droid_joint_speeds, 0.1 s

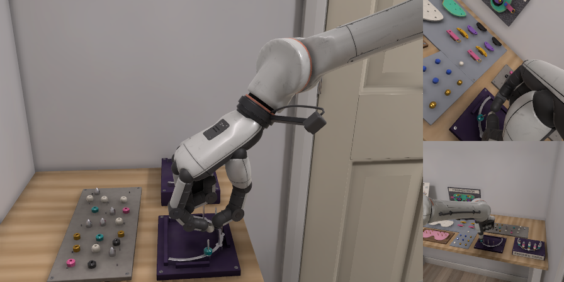R joints 33 -8 121 18 42 -59, 518 -198 60, 1 -1 -100, 100 -7 1, 0, tips 24 52 155, 26 80 157, 9 64 89, -14 61 80, -32 59 72. Torso joints 329. Base. Camera 737 351 440, -35 -87 -36, -93 37 1

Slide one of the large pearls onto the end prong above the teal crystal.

[0.00, 0.00, 0.00, 0.00, 0.00, 0.00, 1.00, 0.000, 0.000, 0.000, 0.000, 0.000, 0.000, 0.000, 0.000, 0.000, 0.000, 0.000, 0.000, 0.001, 0.000, 0.011, 0.000, 0.000, 0.000, 0.00]
